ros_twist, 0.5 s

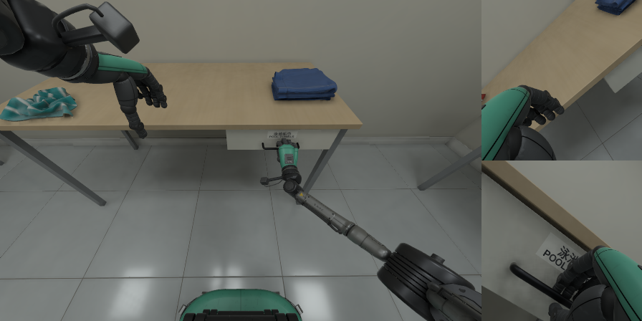R 707 -172 686, 84 0 -54, 54 -1 84, 11, tips 16 36 122, 21 60 124, 4 63 125, -12 64 122, -28 66 109. L 482 187 1004, 9 -1 -100, -99 10 -9, 79, tips 15 1 125, 21 -94 126, 3 -94 125, -12 -95 122, -28 -95 107. Base. Head 0 35. Camera 190 0 1195, 66 0 -75, 0 -100 0

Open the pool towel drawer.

right_twist: {linear: {x: 0.000, y: 0.000, z: 0.000}, angular: {x: 0.00, y: 0.00, z: 0.00}}
right_gripper: {position: 0.010}
right_thumb: {thumb_x: -0.003, thumb_y: -0.031, thumb_z: 0.009}
right_index: {index_x: 0.000, index_y: -0.005, index_z: 0.004}
right_middle: {middle_x: 0.000, middle_y: -0.008, middle_z: 0.002}
right_ring: {ring_x: 0.000, ring_y: -0.019, ring_z: 0.000}
right_little: {little_x: 0.002, little_y: -0.024, little_z: 0.000}
left_twist: {linear: {x: 0.000, y: 0.000, z: 0.000}, angular: {x: 0.00, y: 0.00, z: 0.00}}
left_gripper: {position: 0.079}
left_thumb: {thumb_x: 0.000, thumb_y: 0.000, thumb_z: 0.000}
left_index: {index_x: 0.000, index_y: 0.000, index_z: 0.000}
left_middle: {middle_x: 0.000, middle_y: 0.000, middle_z: 0.000}
left_ring: {ring_x: 0.000, ring_y: 0.000, ring_z: 0.000}
left_little: {little_x: 0.000, little_y: 0.000, little_z: 0.000}
cmd_vel: {linear: {x: 0.000, y: 0.000}, angular: {z: 0.000}}
head: {pan: 0.00, tilt: 0.00}
